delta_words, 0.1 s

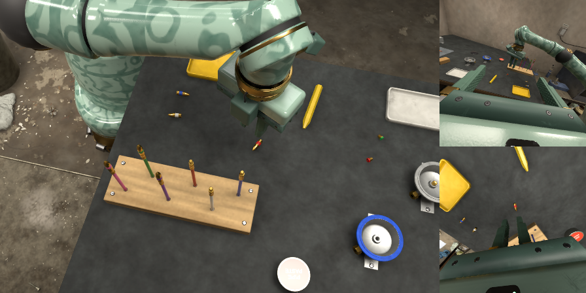R 55 541 276, 0 100 0, 78 0 -63, 18. L 151 386 624, -18 10 -98, -98 -6 18, 110. Camera 627, 0 92 40, 100 0 0

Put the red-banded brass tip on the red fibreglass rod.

R right 17 down 18 away 3 ccw 1 tipright 1 L right 0 tipaway 0
